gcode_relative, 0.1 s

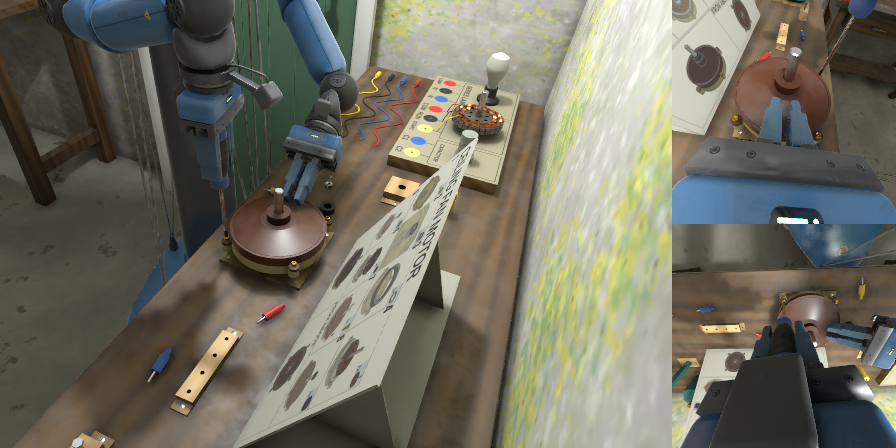R 404 -44 993, 0 0 -100, -80 59 0, 30. L 371 86 883, 62 -61 -49, -70 -72 0, 13. Base. Camera 997 -141 1395, -68 34 -65, 39 92 8

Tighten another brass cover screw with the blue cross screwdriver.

T1 G91 G1 X0.7 Y-0.1 Z0.2 A0.0 B0.0 C11.4 S0.0
